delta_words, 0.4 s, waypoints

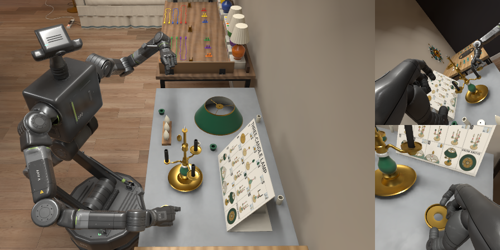R -97 1136 672, -7 85 52, 99 0 13, 30, tips 15 17 107, 16 79 109, 6 44 63, -10 43 57, -21 42 52. L -104 853 1284, 16 76 -63, -17 65 74, 38, tips 15 -11 114, 15 -83 114, 6 -44 74, -10 -40 66, -21 -39 59. Base. Camera 1197, 0 69 73, 100 0 0

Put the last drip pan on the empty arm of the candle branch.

R right 6 down 2 tipaway 0 close 15t500505498i501493498m500500500r500500500l500500500 L right 8 down 4 tipaway 0 close 1t500500500i500501500m500500500r500500500l500500500 B501500500
